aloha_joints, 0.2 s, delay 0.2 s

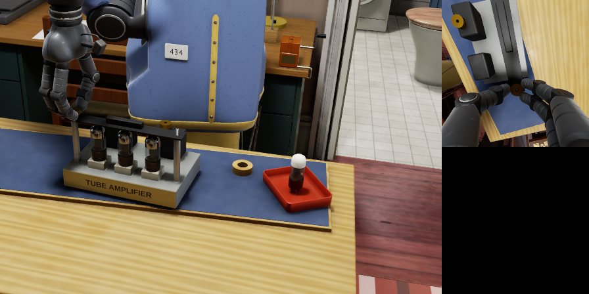R joints 160 30 -145 121 -54 44 -164, 617 -236 189, 0 1 -100, 86 -51 -1, 18, tips 0 -21 176, 15 20 178, -15 19 178. Torso joints 453. Camera 1725 33 725, -87 3 -49, 1 100 5
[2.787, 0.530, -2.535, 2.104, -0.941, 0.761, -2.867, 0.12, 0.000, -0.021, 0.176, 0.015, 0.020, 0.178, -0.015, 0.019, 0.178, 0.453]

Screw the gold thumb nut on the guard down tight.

[2.622, 0.662, -2.263, 2.085, -1.228, 0.696, -2.239, 0.01, 0.000, -0.008, 0.171, 0.015, 0.009, 0.174, -0.015, 0.008, 0.174, 0.453]
